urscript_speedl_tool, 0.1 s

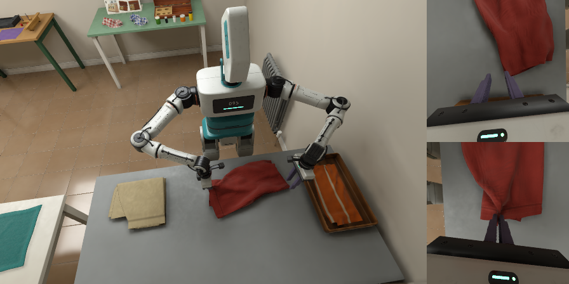R -64 1066 453, 8 100 1, 9 0 -100, 6. L 356 1009 441, -16 98 -11, -14 9 99, 39. Base. Camera 1143, -3 82 58, 100 4 0

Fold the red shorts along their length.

speedl(in_tool([0.016, 0.029, -0.063, -0.09, 0.00, -0.01]), a=5) # right
rq_move(241) # right
speedl(in_tool([0.000, 0.000, 0.000, 0.00, 0.00, 0.00]), a=5) # left
rq_move(178) # left
set_base([0.000, 0.000, 0.00])
